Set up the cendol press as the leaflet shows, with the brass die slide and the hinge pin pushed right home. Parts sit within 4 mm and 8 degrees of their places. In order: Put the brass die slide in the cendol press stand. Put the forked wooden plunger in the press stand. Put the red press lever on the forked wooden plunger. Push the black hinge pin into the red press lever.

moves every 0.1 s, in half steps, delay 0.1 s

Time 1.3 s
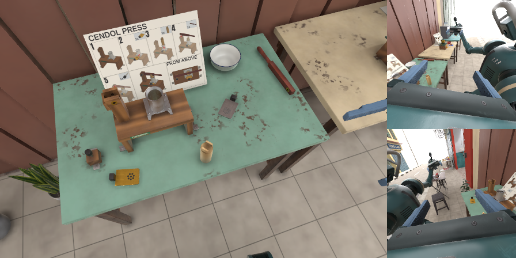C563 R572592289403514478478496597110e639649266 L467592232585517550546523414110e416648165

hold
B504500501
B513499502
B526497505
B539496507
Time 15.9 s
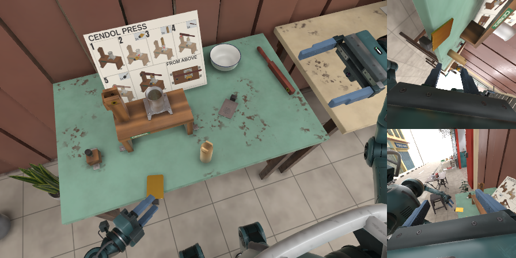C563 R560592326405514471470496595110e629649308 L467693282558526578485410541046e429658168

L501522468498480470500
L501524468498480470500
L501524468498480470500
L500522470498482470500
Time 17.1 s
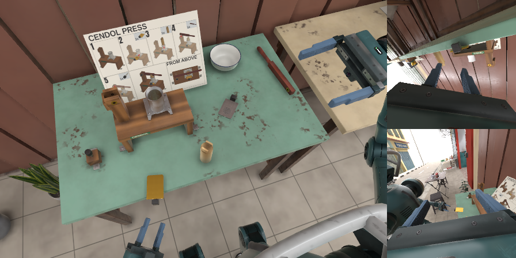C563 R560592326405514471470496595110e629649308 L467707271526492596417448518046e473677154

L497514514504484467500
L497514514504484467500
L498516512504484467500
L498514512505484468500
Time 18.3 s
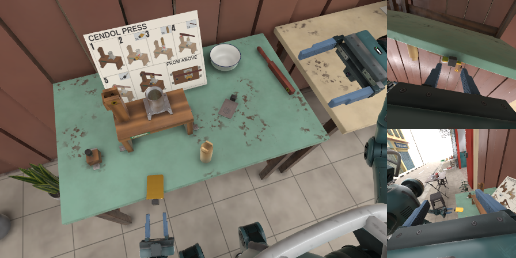C563 R560592326405514471470496595110e629649308 L465714277491479597400499491046e493686164

hold
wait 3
L499500515
L497500526501500498497
L496498535
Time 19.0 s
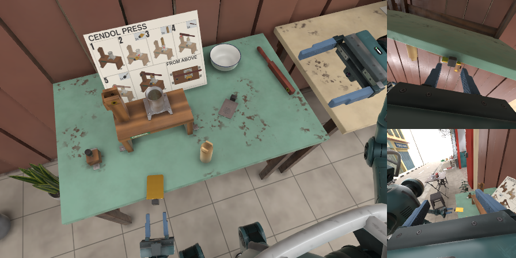C563 R560592326405514471470496595110e629649308 L465714279491479597400500490046e493687166

L496498539
L498498535
L498498529
L499500521
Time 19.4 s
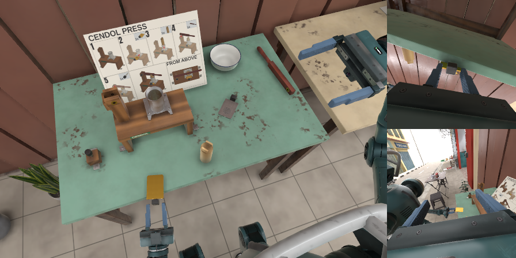C563 R560592326405514471470496595110e629649308 L464714287490479597400500490043e492690171

L500502513
hold
hold
L500500500500502500460
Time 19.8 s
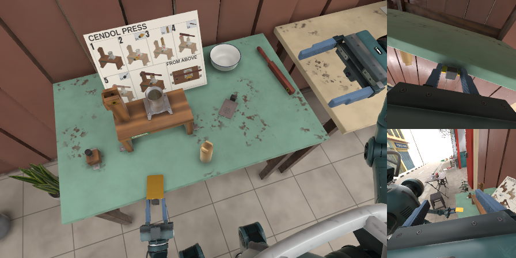C563 R560592326405514471470496595110e629649308 L464714289490479597400500490043e491691172

L500500500500502500460
L500500500500500500462
hold
hold
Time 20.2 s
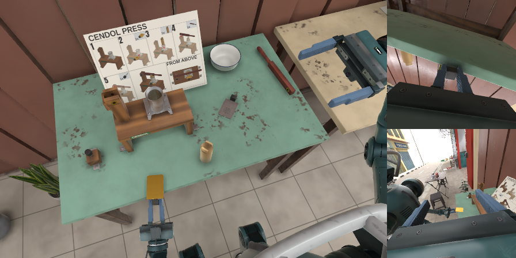C563 R560592326405514471470496595110e629649308 L464714289491479597400500491024e491691172

hold
L500496500
L500484500
L500470500
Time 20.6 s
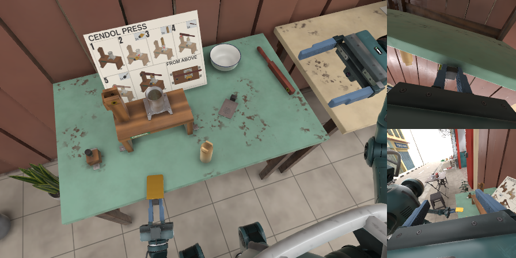C563 R560592326405514471470496595110e629649308 L464713289491479597400500491023e491691172

L498458499500500500500
L498454499
L500462500
L500474500
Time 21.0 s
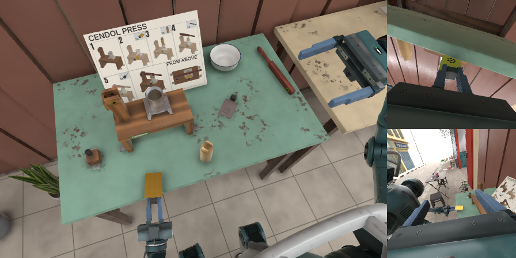C563 R560592326405514471470496595110e629649308 L464705289491480597400501491023e490689169

hold
hold
L500498500
L500498500
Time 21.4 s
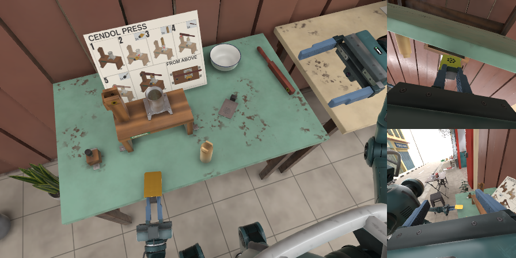C563 R560592326405514471470496595110e629649308 L464703289491479597400501491023e490689168

L500498500501500503500
L501496503499498508500
L503494503498498516500
L505492504496498522500
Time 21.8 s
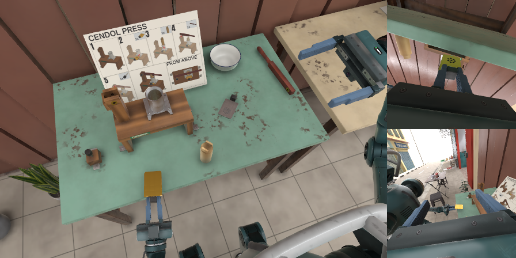C563 R560592326405514471470496595110e629649308 L464702289491480598401494490023e490689168

L504490506497496525500
L504488506496494528500
L506486507495494532500
L506486507493496536500
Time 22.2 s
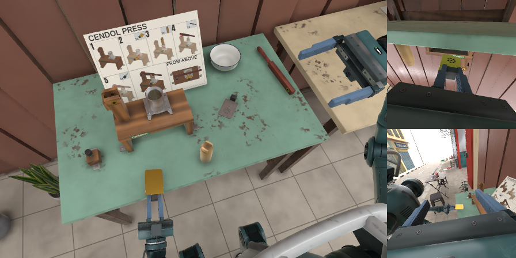C563 R560592326405514471470496595110e629649308 L465700291492482598405473487023e492689168

L506488507495496537500
L506488507496494535500
L505486508496494535500
L505484508493494536500
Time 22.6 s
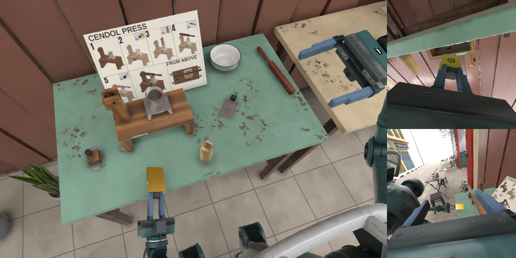C563 R560592326405514471470496595110e629649308 L466697292492485599416447485023e493689168

L505484508493494536500
L507484509495496537500
L507484511496496535500
L506480513494494534500
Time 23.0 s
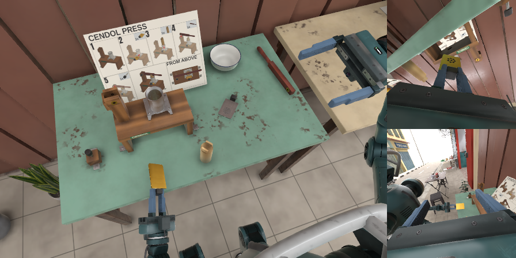C563 R560592326405514471470496595110e629649308 L468694294492488599435426486023e493689168

L508478514494494534500
L510478514495494537500
L509476516495494537500
L508474518494494534500
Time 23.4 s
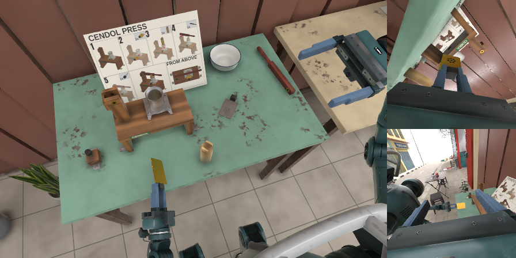C563 R560592326405514471470496595110e629649308 L470689298490491599458410488023e491690170

L508472520494496534500
L509474521495496537500
L510474519495494537500
L508474518495494537500
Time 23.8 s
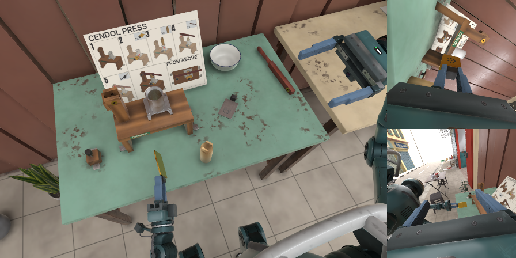C563 R560592326405514471470496595110e629649308 L472684302488493599484402491023e481691173

L508474518494496534500e422502527
L508474520494496534500
L508474520493496536500
L509476521493496536500
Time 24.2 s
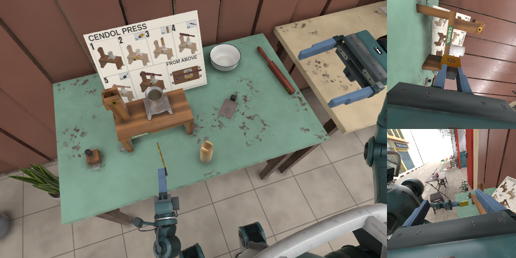C563 R560592326405514471470496595110e629649308 L473679306487495599508400496023e469692177

L509476521494498534500
L509476522491498535500
L506476524491498535500
L506476524491498535500
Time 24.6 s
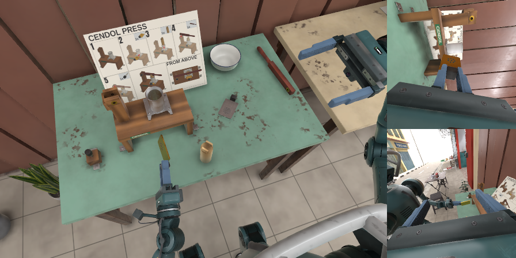C563 R560592326405514471470496595110e629649308 L475673311485498599537407504023e454691190

L509478522491498535500
L507480522491498535500
L505482521492498533500
L505484521490498533500
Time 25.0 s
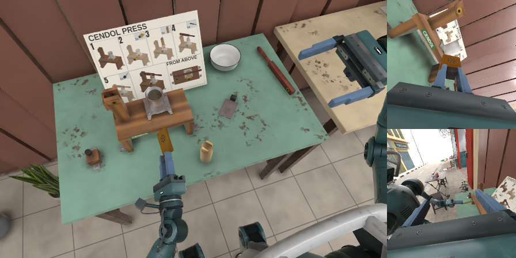C563 R560592326405514471470496595110e629649308 L476669316483502599560421512023e448690201

L505488521488498534500
L503494520488498534500
L501498520488498534500
L499502519486498533500
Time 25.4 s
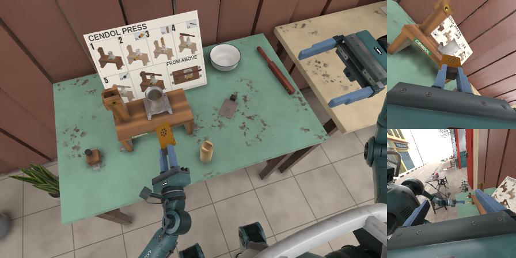C563 R560592326405514471470496595110e629649308 L476667321480507598578441520023e445688211

L498504516484498532500
L498504516484498532500
L500504517484500532500
L498506516484500532500
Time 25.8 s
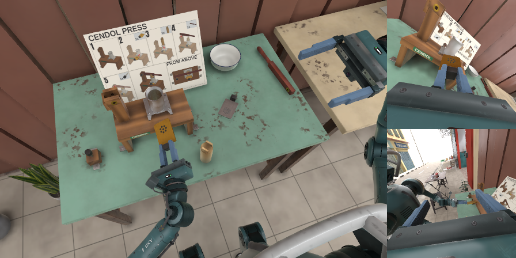C563 R560592326405514471470496595110e629649308 L476668325476514596589465528023e443686219

L498506516486498533500
L499504515487498529500
L500504513488498526500
L498502510490500522500
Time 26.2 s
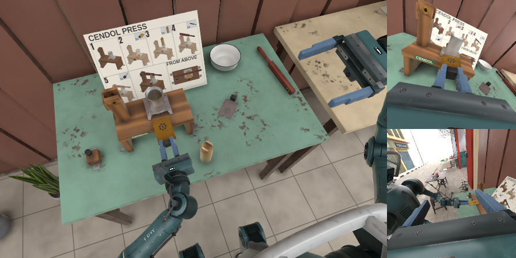C563 R560592326405514471470496595110e629649308 L476670328471519594594489532023e442684226

L497502509492500516500
L498502506494500511500
L500500504497500508500
hold
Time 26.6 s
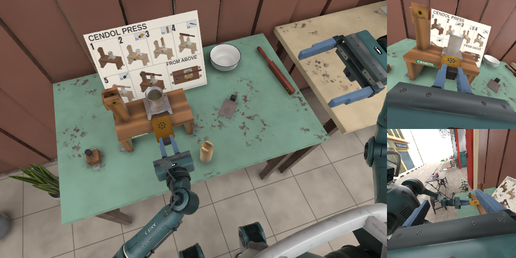C563 R560592326405514471470496595110e629649308 L475670329469521593595499532023e442683229

L500500500499500502500
hold
L500498500
hold
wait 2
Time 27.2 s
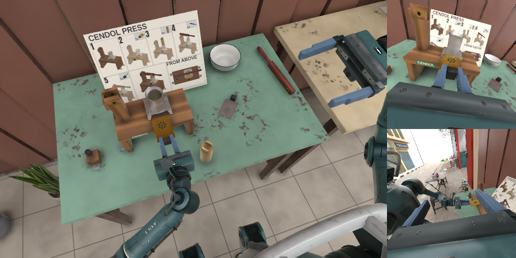C563 R560592326405514471470496595110e629649308 L475670329468521592595500532023e442682229

L500510506
L500520513501500498500
L499524519
L497520520501500498500
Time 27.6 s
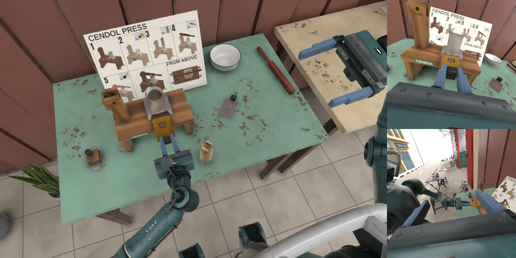C563 R560592326405514471470496595110e629649308 L475674332469522592595499532023e443683229

L495514519
L493508519
L494502517
L496498516
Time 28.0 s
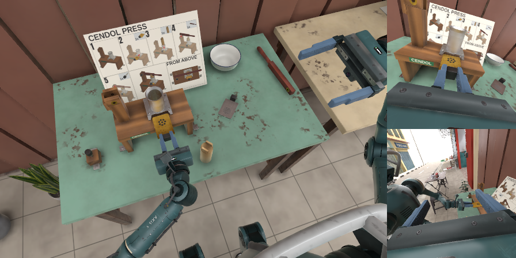C563 R560592326405514471470496595110e629649308 L473676336469522592595499532023e443683231

L496498516
L494500515
L493500519
L494500523502500501500
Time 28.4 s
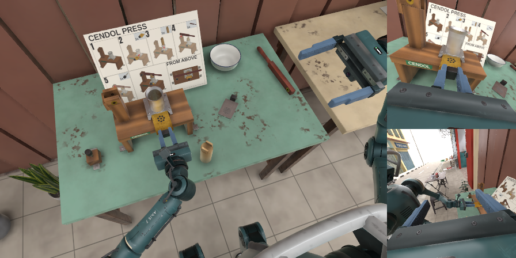C563 R560592326405514471470496595110e629649308 L472676340469522592595499532023e444682233

L492500529
L490500533502500501500
L489500534
L490498533502502501500
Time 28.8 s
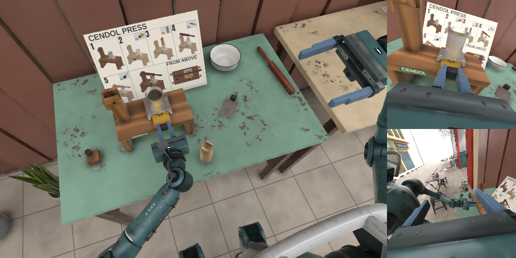C563 R560592326405514471470496595110e629649308 L470676347469521593595499532023e444681237

L493498525
L494498517502500501500
L496500511
L497498508
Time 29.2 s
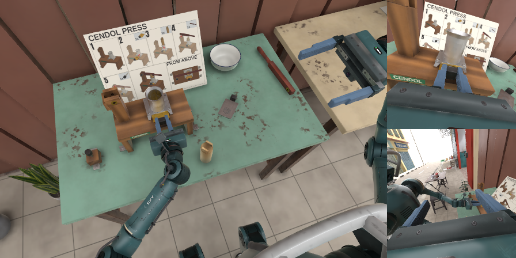C563 R560592326405514471470496595110e629649308 L468676351469520593595499532023e445680239

L499498504
hold
hold
L500500500
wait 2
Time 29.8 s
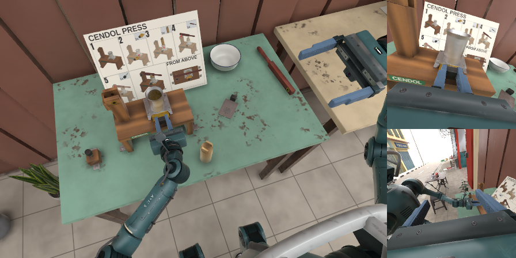C563 R560592326405514471470496595110e629649308 L468676351469520593595499532023e445680239

hold
L500500500500500500521
hold
hold
hold
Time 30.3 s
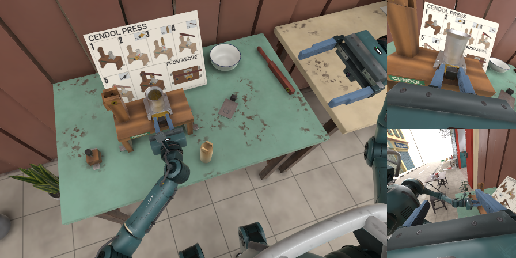C563 R560592326405514471470496595110e629649308 L468676351469520593595499532040e445680240

hold
hold
R496508500499502497500 L501496498
R482526502499506491500 L501484492
R470542502500510483494 L500470483
